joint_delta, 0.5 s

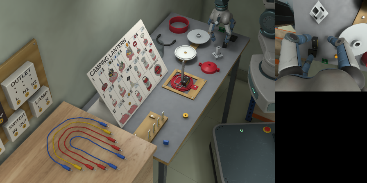R joints 90 -52 10 134 2 42 28, 252 -326 67, -10 5 -99, 38 -92 -8, 146, tips 0 -53 157, 42 0 165, 0 111 145, -53 0 158. Torso joints 575. Base. Camera 673 1286 1370, 1 -68 -73, -100 2 -3

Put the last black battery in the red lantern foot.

R500502502498503498499506t500500500i489500497m500506497r500500500 B500500500
